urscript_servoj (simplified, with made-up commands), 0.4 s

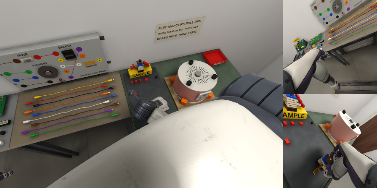R joints -19 12 -21 122 -33 -108 98, 301 -262 851, 1 0 -100, 13 -99 0, 17, tips 17 25 107, 17 68 108, 6 45 63, -10 42 56, -22 42 51. L joints 45 97 -98 133 -1 -36 90, 319 380 932, 0 0 -100, -100 0 0, 96, tips 15 12 123, 21 -106 124, 4 -106 125, -13 -107 122, -28 -104 102. Torso joints 829. Base. Head -34 60. Camera 105 -37 1523, 41 -28 -87, -56 -83 0
right: servoj([-0.3286, 0.2158, -0.3628, 2.1366, -0.5802, -1.8850, 1.7079])
right: rq_move(211)
right: set_thumb([0.017, 0.025, 0.107])
right: set_index([0.017, 0.068, 0.108])
right: set_middle([0.006, 0.045, 0.063])
right: set_ring([-0.010, 0.042, 0.056])
right: set_little([-0.022, 0.042, 0.051])
left: servoj([0.7778, 1.6987, -1.7172, 2.3198, -0.0217, -0.6229, 1.5704])
left: rq_move(0)
left: set_thumb([0.015, 0.012, 0.123])
left: set_index([0.021, -0.106, 0.124])
left: set_middle([0.004, -0.106, 0.125])
left: set_ring([-0.013, -0.107, 0.122])
left: set_little([-0.028, -0.104, 0.102])
set_torso([0.829])
set_base([0.000, 0.000, 0.0000])
set_head([-0.5943, 1.0521])

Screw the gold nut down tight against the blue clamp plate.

right: servoj([-0.3360, 0.2355, -0.3704, 2.1464, -0.5664, -1.8640, 1.6847])
right: rq_move(206)
right: set_thumb([0.016, 0.023, 0.107])
right: set_index([0.017, 0.069, 0.107])
right: set_middle([0.006, 0.044, 0.070])
right: set_ring([-0.010, 0.040, 0.063])
right: set_little([-0.021, 0.039, 0.055])
set_base([0.000, 0.000, -0.0001])
set_head([-0.5962, 1.0503])
